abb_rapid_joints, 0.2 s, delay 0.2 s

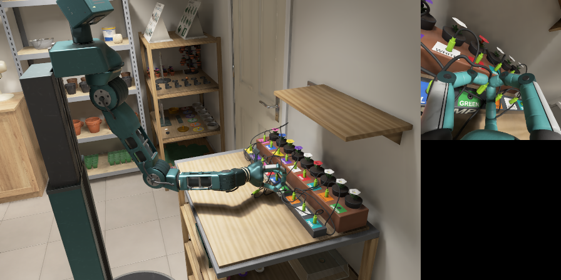R joints 26 17 78 74 -49 11, 675 -180 111, 94 -32 -9, -31 -94 13, 4, tips 0 -15 136, 4 3 136, -9 5 135. Torso joints 688. Base. Camera 115 -1185 808, 23 87 -43, 96 -28 -5
MoveAbsJ [26.0,16.7,77.7,74.2,-49.0,11.3], vmax, fine, tool0;
g_MoveTo 3.7;
Set_thumb [0.0,-14.6,136.2];
Set_index [4.3,2.5,135.7];
Set_middle [-9.4,5.4,134.8];
Set_torso [688.0];
Set_base [0.0,0.0,0.0];

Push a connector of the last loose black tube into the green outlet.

MoveAbsJ [25.9,16.7,77.3,74.7,-48.9,10.6], vmax, fine, tool0;
g_MoveTo 0.0;
Set_thumb [0.0,-10.5,133.3];
Set_index [-0.7,-0.5,131.7];
Set_middle [-5.3,3.3,131.8];
